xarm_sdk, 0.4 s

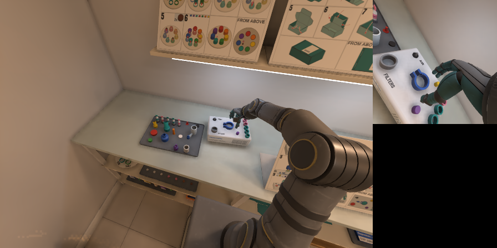R 563 81 119, 0 0 -100, 92 40 0, 58, tips 12 4 104, 20 74 106, 6 74 105. Base. Head 17 49. Camera 15 179 662, 63 20 -75, 29 -96 0
arm.set_servo_cartesian([563.1, 80.6, 119.0, -179.9, -0.2, 113.6])
arm.set_gripper_position(609)
arm.move_thumb(12.4, 4.0, 104.3)
arm.move_index(20.0, 74.5, 105.5)
arm.move_middle(5.6, 74.3, 105.2)
base.move(0.0, 0.0, 0.0)
head.move(17.1, 48.6)

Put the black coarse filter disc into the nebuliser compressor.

arm.set_servo_cartesian([563.1, 81.4, 119.0, -179.8, -0.1, 113.5])
arm.set_gripper_position(612)
arm.move_thumb(12.3, 3.4, 104.3)
arm.move_index(20.1, 74.6, 105.7)
arm.move_middle(5.0, 74.2, 105.1)
base.move(1.2, 63.6, 0.0)
